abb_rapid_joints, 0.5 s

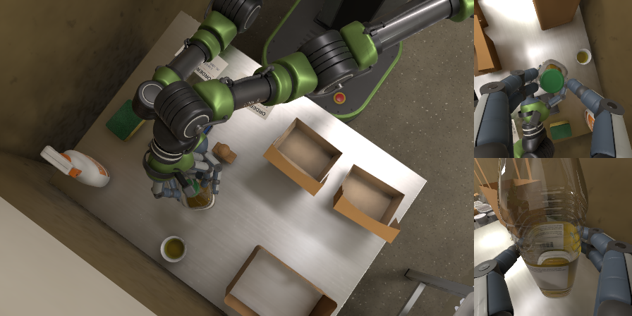R joints 1 37 74 79 -90 30, 778 -28 125, 69 68 -23, 70 -71 0, 65, tips 0 -44 144, 12 39 146, -12 39 146. L joints -27 77 49 -20 -87 170, 777 -31 279, 13 36 -93, 92 -39 -2, 42, tips 0 30 146, 12 -29 147, -12 -29 146. Torso joints 492. Camera 775 93 1258, -10 -8 -99, -59 81 0
T_ROB_R: MoveAbsJ [1.0,37.2,74.2,79.3,-90.4,30.0], vmax, fine, tool0;
T_ROB_R: g_MoveTo 65.0;
T_ROB_R: Set_thumb [0.0,-43.5,144.5];
T_ROB_R: Set_index [11.5,38.5,146.3];
T_ROB_R: Set_middle [-11.5,38.6,146.4];
T_ROB_L: MoveAbsJ [-26.9,77.1,49.2,-19.6,-86.5,169.7], vmax, fine, tool0;
T_ROB_L: g_MoveTo 41.7;
T_ROB_L: Set_thumb [0.0,29.8,145.5];
T_ROB_L: Set_index [11.5,-29.3,146.9];
T_ROB_L: Set_middle [-11.5,-28.7,146.3];
Set_torso [492.2];

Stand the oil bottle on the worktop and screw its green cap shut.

T_ROB_R: MoveAbsJ [1.0,37.2,74.0,79.1,-90.4,30.1], vmax, fine, tool0;
T_ROB_R: g_MoveTo 50.3;
T_ROB_R: Set_thumb [0.0,-12.3,137.7];
T_ROB_R: Set_index [11.5,12.6,140.5];
T_ROB_R: Set_middle [-11.5,13.8,140.8];
T_ROB_L: MoveAbsJ [-26.8,76.9,49.3,-19.5,-86.4,169.7], vmax, fine, tool0;
T_ROB_L: g_MoveTo 36.6;
T_ROB_L: Set_thumb [0.0,25.8,145.5];
T_ROB_L: Set_index [11.5,-24.3,146.9];
T_ROB_L: Set_middle [-11.5,-24.7,146.3];
